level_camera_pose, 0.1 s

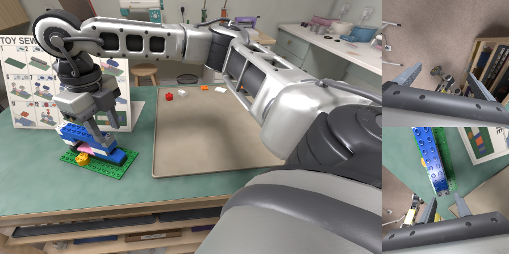R -201 277 294, 0 100 0, 37 0 93, 42. L -512 281 -250, 0 100 0, -5 0 100, 110. Base. Head -47 42. Camera 404, 0 67 74, 100 0 0
R450569324500600500537500593042 L372570187500600500495500600110 B500500500 E500500

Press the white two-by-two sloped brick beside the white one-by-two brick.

R456564326500600500552500586042 L372570188
